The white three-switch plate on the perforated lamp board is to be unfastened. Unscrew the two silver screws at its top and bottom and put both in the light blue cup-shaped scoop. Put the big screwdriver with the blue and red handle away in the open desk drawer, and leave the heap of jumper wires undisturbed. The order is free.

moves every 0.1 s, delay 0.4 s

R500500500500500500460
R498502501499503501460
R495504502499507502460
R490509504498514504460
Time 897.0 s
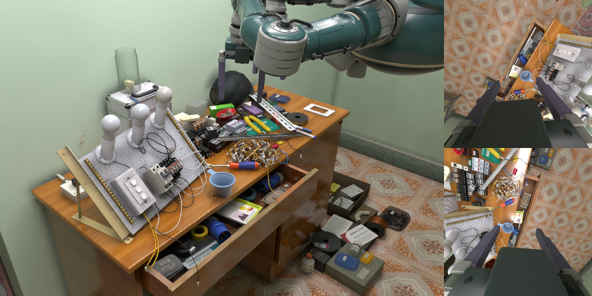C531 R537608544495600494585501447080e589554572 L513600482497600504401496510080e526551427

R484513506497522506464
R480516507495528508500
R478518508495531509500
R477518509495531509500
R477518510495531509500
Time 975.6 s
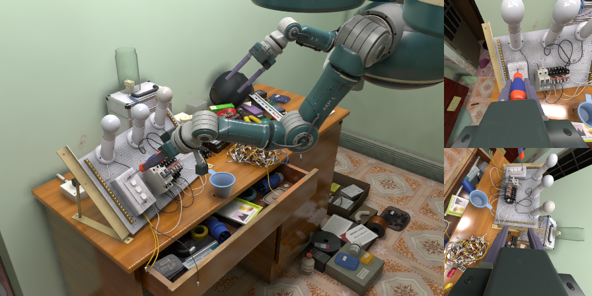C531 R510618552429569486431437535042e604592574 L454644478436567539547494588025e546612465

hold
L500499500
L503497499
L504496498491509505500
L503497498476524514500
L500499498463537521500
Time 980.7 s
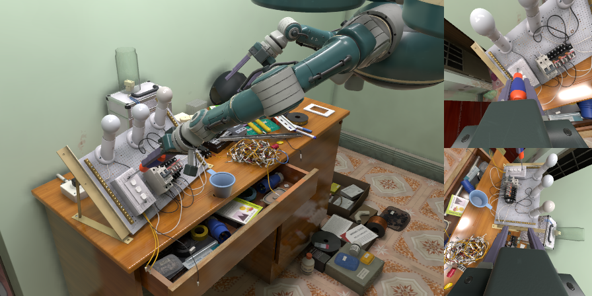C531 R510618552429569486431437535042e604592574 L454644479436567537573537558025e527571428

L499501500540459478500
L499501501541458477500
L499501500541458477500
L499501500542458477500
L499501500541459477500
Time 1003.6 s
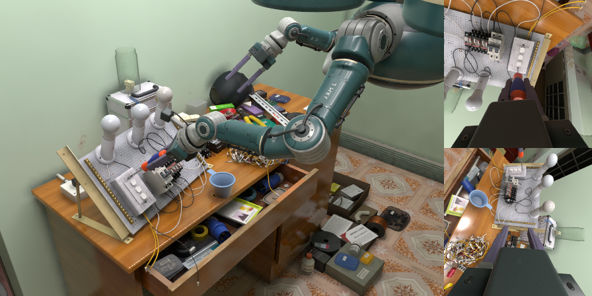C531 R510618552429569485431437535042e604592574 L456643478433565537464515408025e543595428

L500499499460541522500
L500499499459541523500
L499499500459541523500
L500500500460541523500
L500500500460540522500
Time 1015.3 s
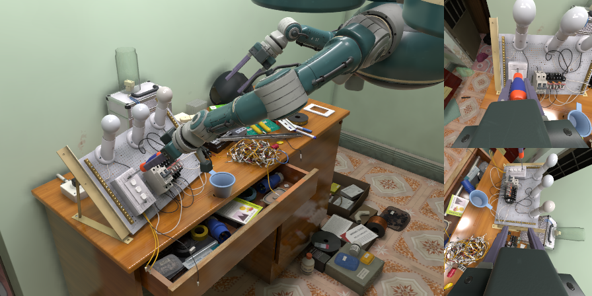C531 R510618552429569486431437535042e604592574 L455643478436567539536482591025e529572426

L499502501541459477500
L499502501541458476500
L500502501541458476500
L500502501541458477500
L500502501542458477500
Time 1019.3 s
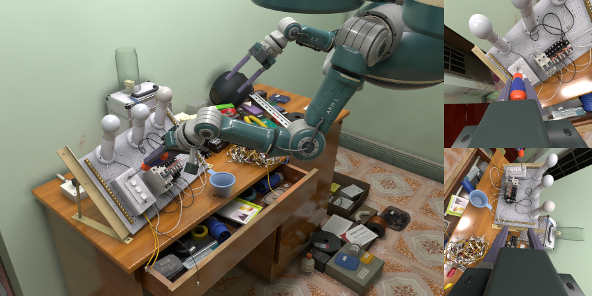C531 R510618552429569485431437535042e604592574 L456642478436567537576549543025e549612454

L500500501460541522500
L500500500460541522500e491476472
L501500499459541523500
L501500499459541523500
L500500500460541522500
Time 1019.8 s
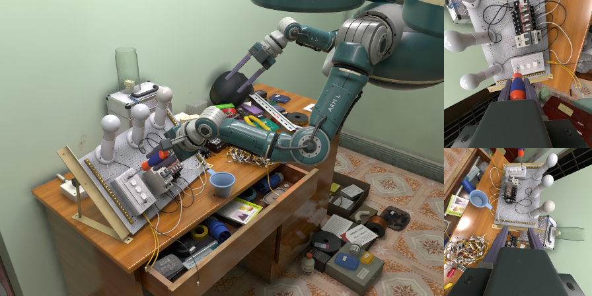C531 R510618552429569485431437535042e604592574 L456642478434566535544572446025e548607439

L500500500460541523500
L500500500460541523500
L501500500460541523500e483469491
L499499499459541523500
L499500499460540522500
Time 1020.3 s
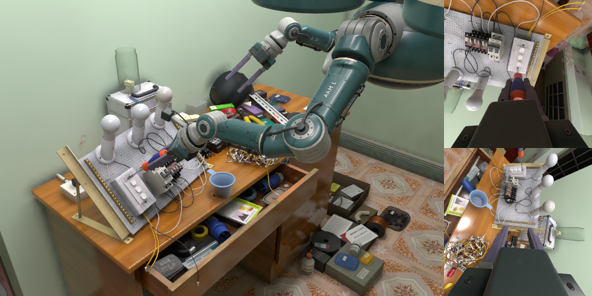C531 R510618552429569485431437535042e604592574 L456642478433565536464514408025e542594427

L500500499459540522500
L500499499459540523500
L500499500460541523500
L499500500459541522500
L499499499460540522500
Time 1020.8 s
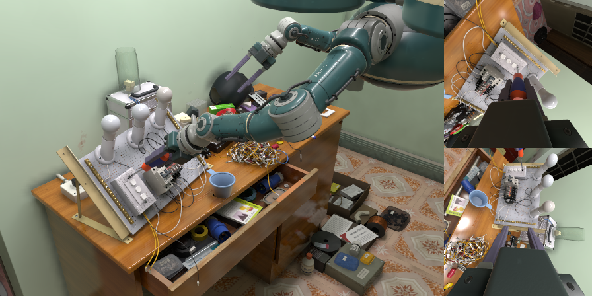C531 R510618552429569486431437535042e604592574 L456643478434564539425440471025e535580423

L500499499459540523500
L500500500459541523500
L500500501459541522500
L500499501459541522500
L500499500459541523500
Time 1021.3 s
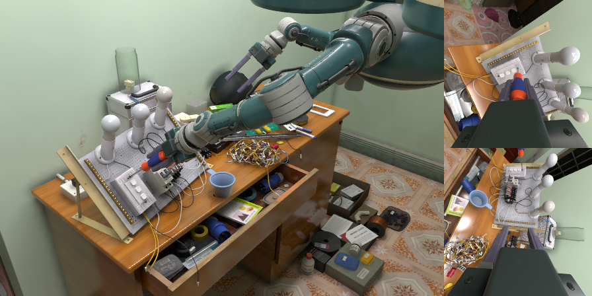C531 R510618552429569486431437535042e604592574 L456642478435565539470431566025e530573424

L500500500459541523500
L500500501462538521500
L499500501476524514500
L498501501491510506500
hold
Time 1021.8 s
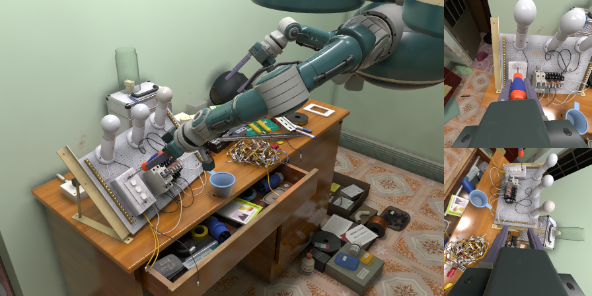C531 R510618552429569486431437535042e604592574 L456642478436567538549497587025e529570426

L499501501500500500500
hold
hold
hold
L499500500
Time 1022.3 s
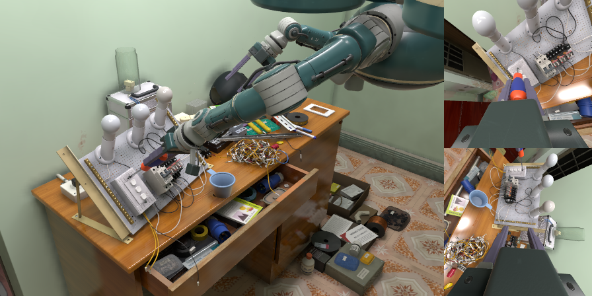C531 R510618552429569486431437535042e604592574 L455643478436567538573537557025e528570426

L498501501
L498502501
L498502501
hold
hold
L499501501516484491500
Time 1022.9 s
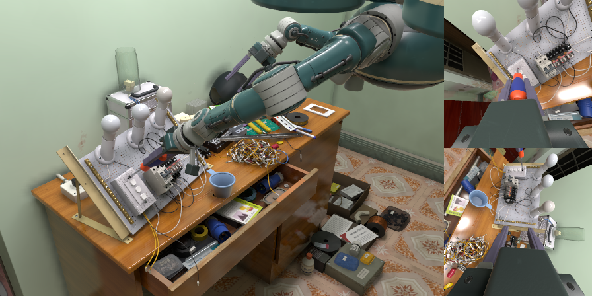C531 R510618552429569486431437535042e604592574 L455643478436567537573537558025e528570427

L499501501532467482500
L499501500540460477500
L499501500541459477500
L499501500541459477500
L499501500541458477500
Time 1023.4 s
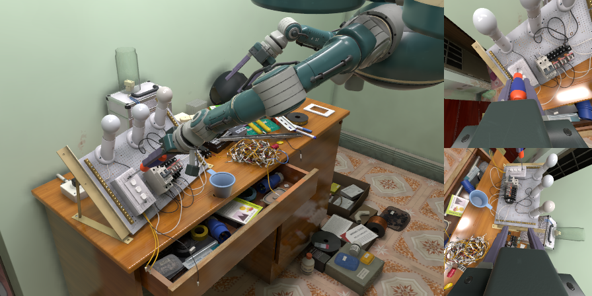C531 R510618552429569485431437535042e604592574 L455643478436567538570529566025e528571427

L499501500541459477500
L499502500541459477500
L499502501541458477500e505510499
L500502501541458477500
L500502501542458476500
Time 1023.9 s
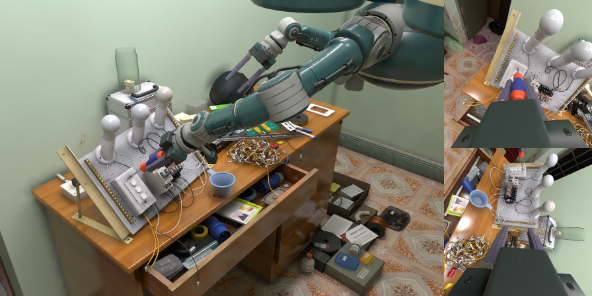C531 R510618552429569485431437535042e604592574 L455643478436566539504452587025e530573426

L500502500542458476500
L500502501541458477500
L500502501540459477500
L500502501542459477500
L500502501542459477500
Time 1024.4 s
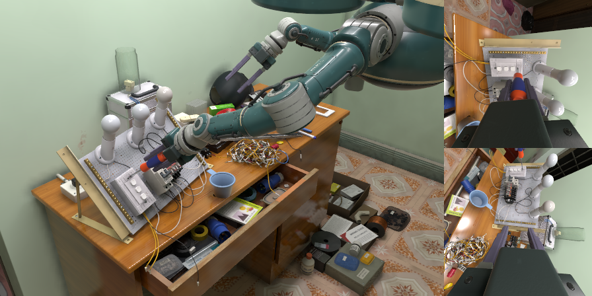C531 R510618552429569485431437535042e604592574 L455643478434564539435425513025e533578424

L500501502541458477500
L499501502541459476500
L499501501542459476500
L499501501541459477500
L500501502541459477500
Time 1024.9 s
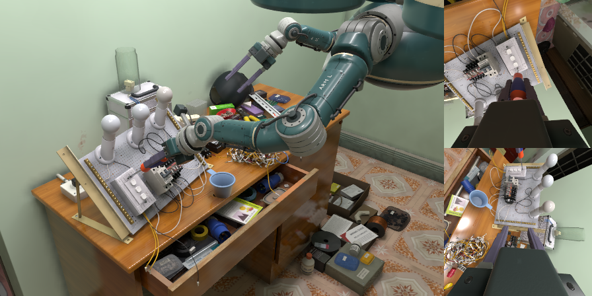C531 R510618552429569485431437535042e604592574 L455644478433564537439481423025e540592426

L499501502540459477500
L499501502541459477500
L499501501541460477500
L499501501541459477500
L499500501541459477500
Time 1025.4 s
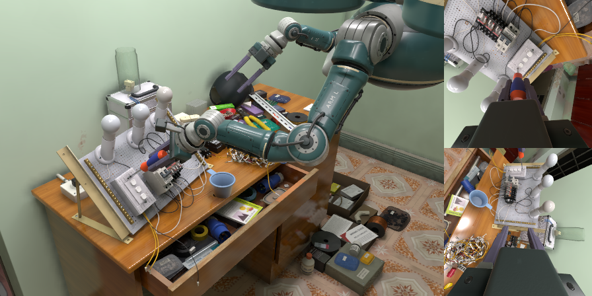C531 R510618552429569486431437535042e604592574 L455643479434566536513557419025e547606438

L498500501541459477500
L498500501541460477500
L498501501541460478500e496499523
L499501501541459478500e498499514
L499501500541459477500e497498512
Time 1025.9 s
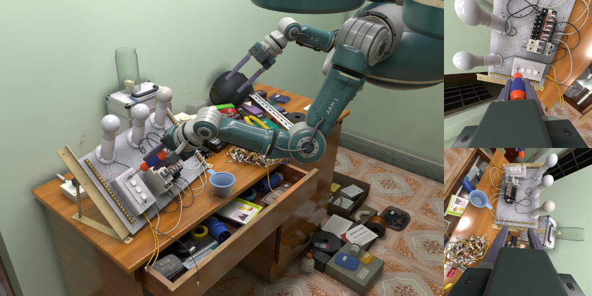C531 R510618552429569486431437535042e604592574 L455643478435567536573568505025e548612453

L498501500538462479500
L498501500525476486500
L499501501510490494500
L498501501502498499500
hold
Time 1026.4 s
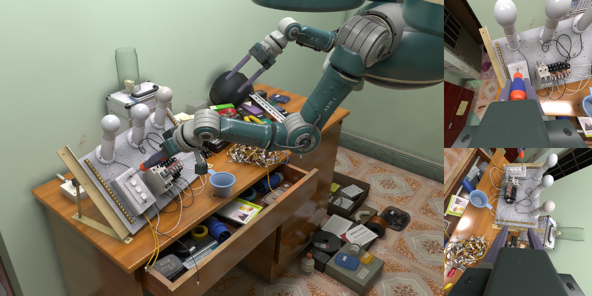C531 R510618552429569486431437535042e604592574 L455643478436567538553503585025e547612464

hold
L501498500
L504497498496503502500
L504496498483517510500
L501498499469531518500
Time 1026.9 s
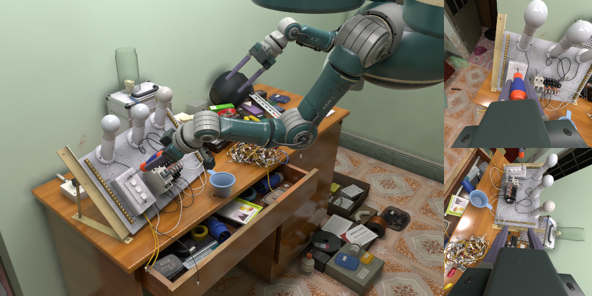C531 R510618552429569485431437535042e604592574 L455643478436566539532477592025e546612468

L500499499461539522500
L500499500459541523500
L500499500459541523500
L500499501459541523500
L500500500459541523500
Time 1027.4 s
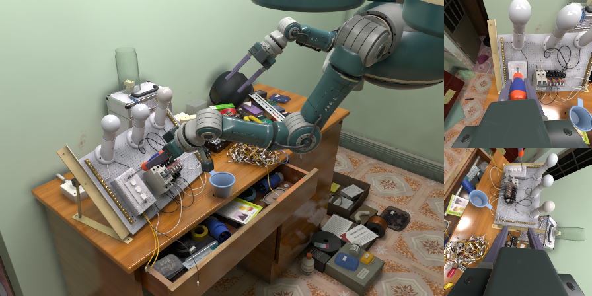C531 R510618552429569485431437535042e604592574 L456642478436567538553502585025e548613463

L501500500460541523500
L501500500460541523500
L500500501460541522500
L500500501459541522500
L500500500459541523500
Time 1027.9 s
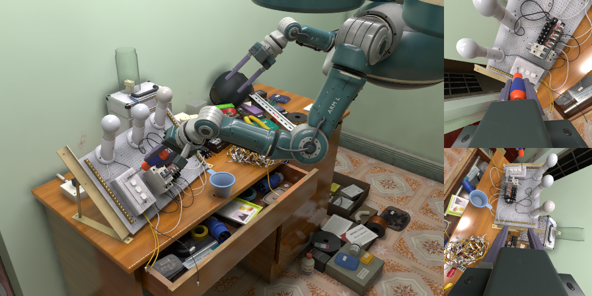C531 R510618552429569485431437535042e604592574 L456642478435567536573568505025e549610447

L501500500460541523500
L500500499460541523500
L500500499460540522500
L500500499460540522500e484468484
L500500500460541522500
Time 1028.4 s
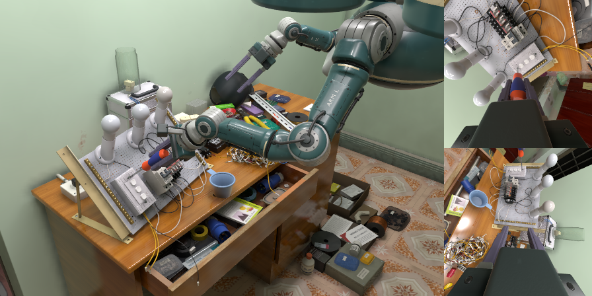C531 R510618552429569485431437535042e604592574 L456642478434566535513557419025e546602433

L500500499460541523500
L500499500460541523500
L500500500459540523500
L500500499459540522500
L500500499460540522500
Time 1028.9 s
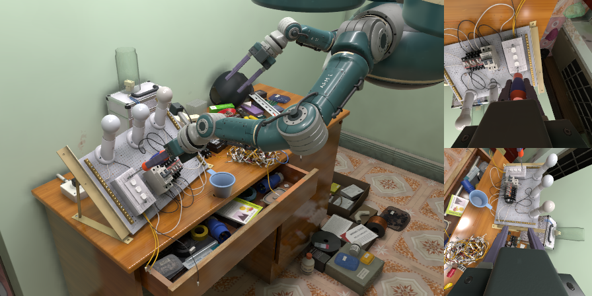C531 R510618552429569485431437535042e604592574 L456642478433565537439482423025e539587424

L499499499460541522500
L499499500460541523500
L499499500459541523500
L500500500459540523500
L500499500459540523500
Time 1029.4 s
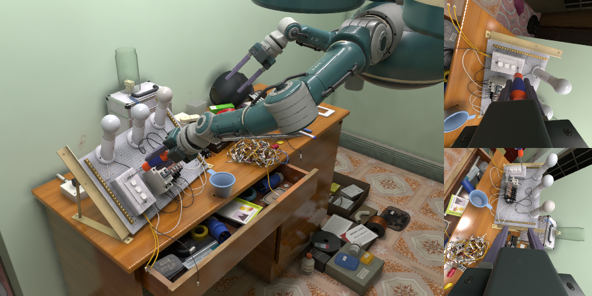C531 R510618552429569486431437535042e604592574 L456642478434564539434426512025e533576424

L500499500459540522500
L500499500459541522500
L500500501459541523500
L500500500459541523500
L500500501462538521500
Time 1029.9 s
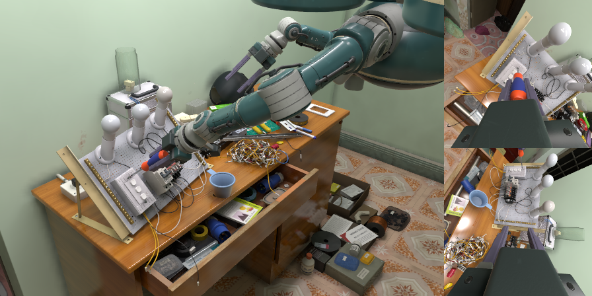C531 R510618552429569486431437535042e604592574 L456642478436566539503451587025e530571425

L499500501475525514500
L498501501
L499502500498502501500
hold
L500500500
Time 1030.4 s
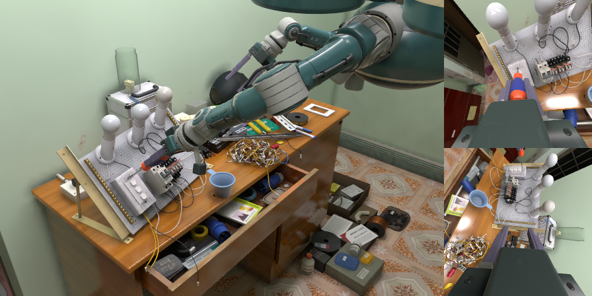C531 R510618552429569486431437535042e604592574 L456642478436567537569528567025e528569426

hold
hold
L499501501
L498501502
L497502502
hold
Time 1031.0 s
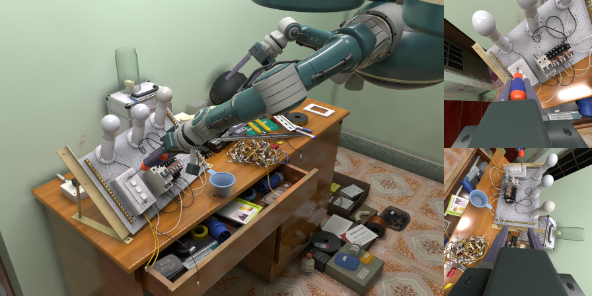C531 R510618552429569486431437535042e604592574 L455642478436567537573537558025e528570426

hold
hold
L499499500
L501497499
L501498499
L500500500
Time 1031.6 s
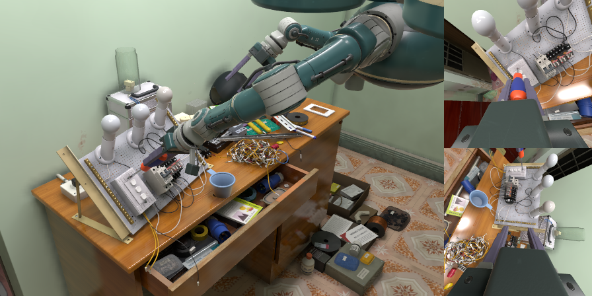C531 R510618552429569485431437535042e604592574 L455643478436567537573537557025e528570427

L498502501
L498502502
L498501501
hold
hold
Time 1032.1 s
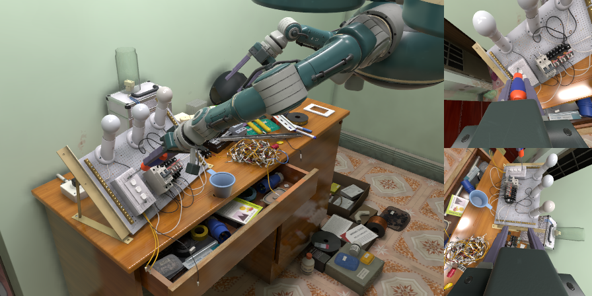C531 R510618552429569486431437535042e604592574 L455642478436567537573537558025e528570426

L499501500516484491500
L499501500532467482500
L499501500541459478500
L499501500541459477500
L499501500542459477500
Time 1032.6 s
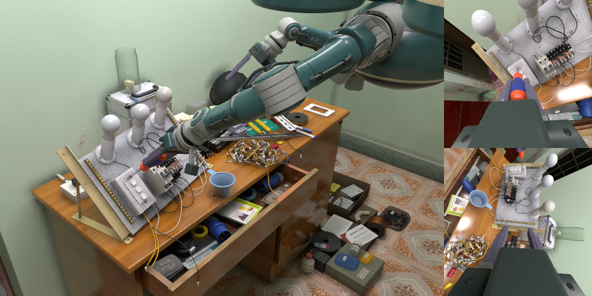C531 R510618552429569486431437535042e604592574 L455643478436567537573537558025e528570427

L499501501541459477500
L499501501541459477500
L499501501541458477500
L499502501541459477500
L499502501542458477500e506512499
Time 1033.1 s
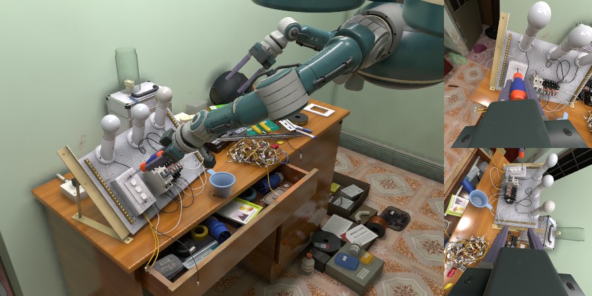C531 R510618552429569485431437535042e604592574 L455643478436566539520465592025e529572426

L499502501542458477500
L500502501541459477500
L500502501542458477500
L500502501542458477500
L500501502541458477500
